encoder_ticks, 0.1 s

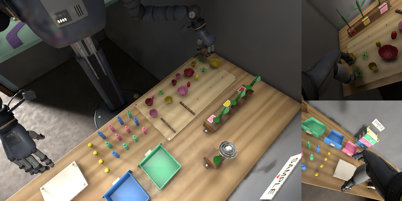R joints 43 82 -63 133 -141 59 -117, 430 -310 214, 0 0 -100, 100 0 0, 96, tips 15 -12 123, 21 106 124, 4 106 125, -13 107 122, -28 104 102. L joints -25 19 47 106 45 -65 -23, 304 545 68, 1 0 -100, -97 -25 -1, 31, tips 14 -24 124, 23 -70 125, 6 -70 126, -10 -40 66, -22 -39 59. Torso joints 819. Base. Camera 772 -32 742, -48 21 -85, 54 84 -10
2538,2980,1327,3560,440,2718,720,96,15,-12,123,21,106,124,4,106,125,-13,107,122,-28,104,102,1761,2266,2580,3254,2563,1313,1792,31,14,-24,124,23,-70,125,6,-70,126,-10,-40,66,-22,-39,59,819,0,0,2048

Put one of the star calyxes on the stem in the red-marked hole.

2538,2980,1326,3559,440,2718,720,96,15,-12,123,21,106,124,4,106,125,-13,107,122,-28,104,102,1750,2257,2582,3249,2566,1328,1778,31,14,-24,124,23,-70,125,6,-70,126,-10,-40,66,-21,-39,59,819,0,0,2048
